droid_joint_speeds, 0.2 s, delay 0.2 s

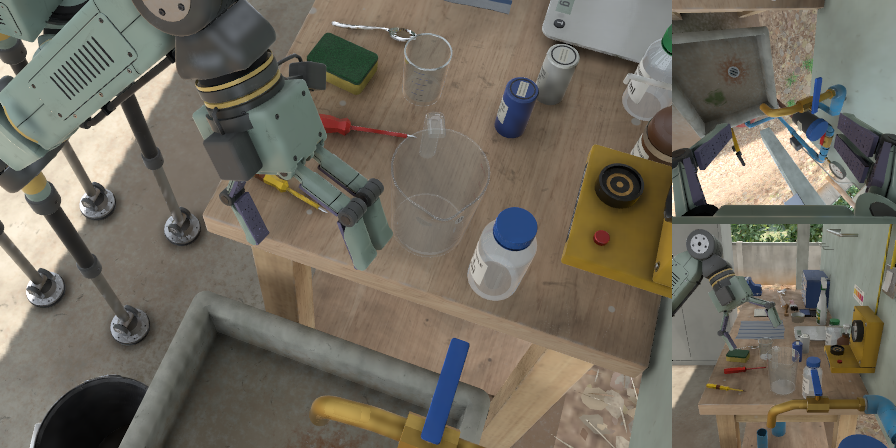R joints 71 119 -48 69 -98 109 -80, 707 -318 328, 48 -31 -82, 85 -7 52, 120. Torso joints 531. Camera 826 -581 907, -17 44 -88, 94 35 0

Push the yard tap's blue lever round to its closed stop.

done
